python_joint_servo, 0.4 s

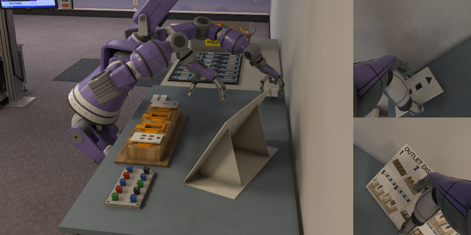R joints 117 91 -54 123 87 -85 33, 432 -360 248, 0 0 -100, 100 0 0, 96, tips 15 -12 123, 21 106 124, 4 106 125, -13 107 122. L joints 133 49 -118 76 77 -40 41, 675 312 43, 0 0 -100, -100 -4 0, 66, tips 15 -4 124, 24 -85 125, 6 -85 125, -10 -40 60. Torso joints 332. Base. Camera 624 -1955 843, -17 90 -39, 98 18 0
right.servo_j([2.050, 1.581, -0.941, 2.146, 1.515, -1.476, 0.572])
right.gripper.move(0.096)
right.move_thumb(0.015, -0.012, 0.123)
right.move_index(0.021, 0.106, 0.124)
right.move_middle(0.004, 0.106, 0.125)
right.move_ring(-0.013, 0.107, 0.122)
left.servo_j([2.320, 0.849, -2.064, 1.334, 1.347, -0.699, 0.713])
left.gripper.move(0.066)
left.move_thumb(0.015, -0.004, 0.124)
left.move_index(0.024, -0.085, 0.125)
left.move_middle(0.006, -0.085, 0.125)
left.move_ring(-0.010, -0.040, 0.060)
torso.move(0.332)
base.move(0.000, 0.000, 0.000)

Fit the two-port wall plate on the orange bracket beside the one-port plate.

left.servo_j([2.343, 0.856, -2.049, 1.343, 1.365, -0.732, 0.693])
left.gripper.move(0.051)
left.move_thumb(0.015, -0.013, 0.124)
left.move_index(0.023, -0.080, 0.125)
left.move_middle(0.006, -0.080, 0.124)
left.move_ring(-0.010, -0.042, 0.056)
